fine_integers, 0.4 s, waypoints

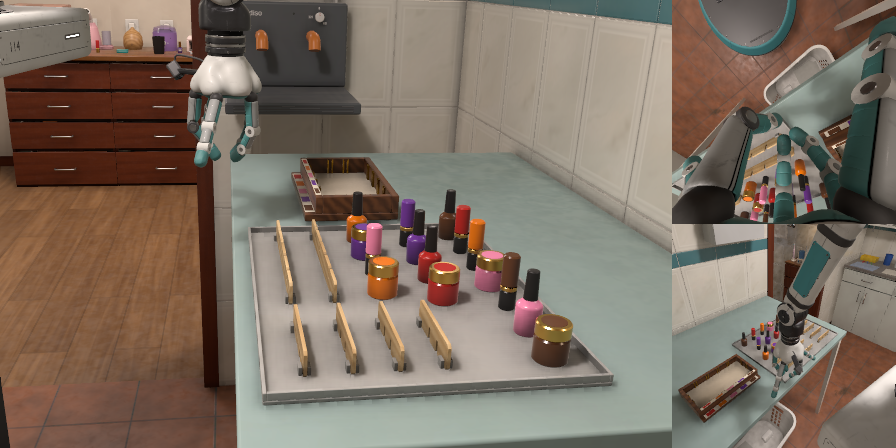R 429 71 127, -1 -1 -100, 97 22 -1, 15, tips 0 -17 146, 113 -37 129, 9 12 146, -9 12 146, -113 -37 129. Base. Camera 682 -1013 394, -7 94 -33, 100 8 3
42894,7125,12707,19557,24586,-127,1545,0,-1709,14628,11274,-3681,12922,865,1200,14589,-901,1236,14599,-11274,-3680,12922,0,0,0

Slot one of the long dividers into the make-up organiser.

42920,7180,11052,19560,24561,1,1150,0,-1766,14733,11269,-3619,12908,868,1241,14687,-927,1257,14695,-11269,-3618,12908,-2,0,0
